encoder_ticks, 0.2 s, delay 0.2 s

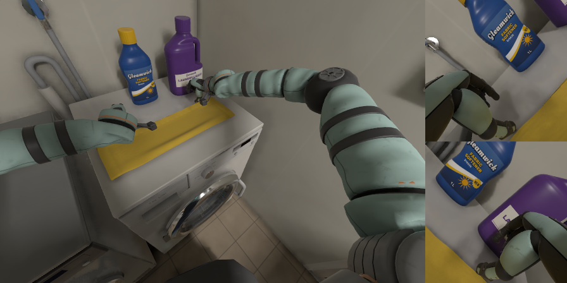R joints 100 52 -104 68 63 -10 55, 756 -175 898, 37 16 -91, 84 36 40, 26, tips 12 13 104, 12 66 106, 5 37 62. L joints 91 42 -81 96 52 -96 126, 657 87 899, 40 8 -91, -89 -19 -41, 26, tips 13 -13 104, 13 -66 105, 5 -36 62. Torso joints 177. Base. Head -20 38. Camera 186 -31 1289, 59 -27 -76, -34 -94 7
3188,2642,869,2820,2764,1929,2672,26,12,13,104,12,66,106,5,37,62,3083,2528,1129,3140,2645,953,3485,26,13,-13,104,13,-66,105,5,-36,62,177,0,0,2048,1818,2477

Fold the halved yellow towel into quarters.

3281,2656,801,2874,3047,1914,2438,30,12,10,104,12,68,106,5,37,62,3108,2606,1135,3209,2661,1033,3388,30,13,-10,104,13,-69,105,5,-37,63,178,0,0,2048,1819,2477
